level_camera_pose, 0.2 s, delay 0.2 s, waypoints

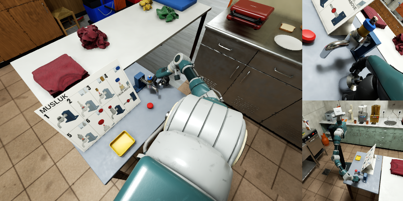R 65 695 576, 1 100 0, -99 1 13, 55, tips 15 12 124, 23 82 125, 6 82 125, -10 41 62, -21 39 57. Base. Head -57 57. Camera 728, 0 84 54, 100 0 0
R516674394501600500401501513055t500500500i500500500m500500500r500500500l500500500 B500500500 E500500

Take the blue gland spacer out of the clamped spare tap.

R516670394501600501401501513056i500501500r500499504l500500503
